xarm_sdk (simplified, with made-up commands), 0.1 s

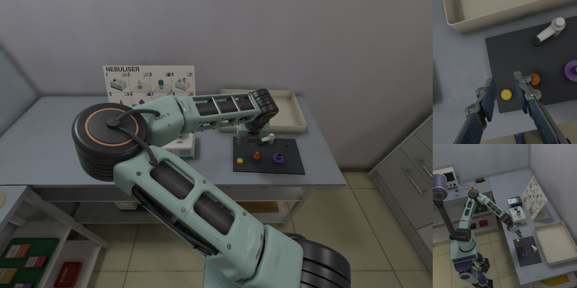R 513 33 129, 41 1 -91, 1 -100 -1, 32. Head 1 49. Camera -2 137 691, 66 1 -75, 2 -100 0
arm.set_servo_cartesian([513.0, 33.0, 128.8, -179.5, -24.1, 0.2])
arm.set_gripper_position(196)
head.move(1.3, 48.6)

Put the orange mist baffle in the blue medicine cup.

arm.set_servo_cartesian([505.4, -6.8, 112.2, -180.0, -24.2, -3.1])
